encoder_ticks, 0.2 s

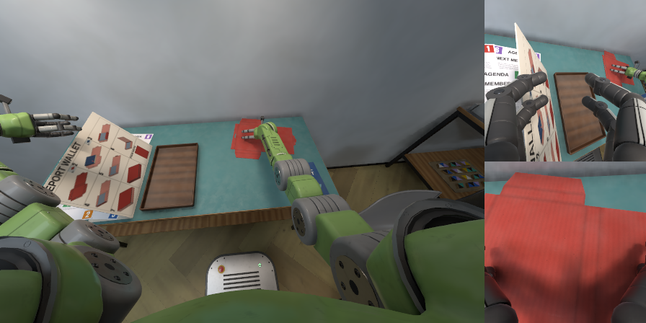R joints -3 42 13 24 7 -42 107, 811 -173 11, 67 -1 -74, -2 -100 0, 126, tips 18 -101 127, 18 102 129, -18 102 129, -18 -102 128. L joints 54 52 37 21 100 -128 96, 593 571 336, 64 -46 -61, -21 -87 44, 49, tips 18 33 147, 18 -32 147, -18 -32 147, -18 33 146. Torso joints 683. Base. Head -5 55. Camera 105 -4 739, 57 -5 -82, -9 -100 0
2017,2520,2195,2322,2125,1567,3266,126,18,-101,127,18,102,129,-18,102,129,-18,-102,128,2666,2644,2468,2286,3184,589,3139,49,18,33,147,18,-32,147,-18,-32,147,-18,33,146,683,0,0,2048,1991,2673

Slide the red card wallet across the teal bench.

2008,2474,2234,2345,2130,1542,3277,126,18,-101,127,18,102,129,-18,102,129,-18,-102,129,2633,2616,2527,2269,3220,505,3141,66,18,41,147,18,-41,147,-18,-41,147,-18,41,146,683,0,0,2048,1990,2673
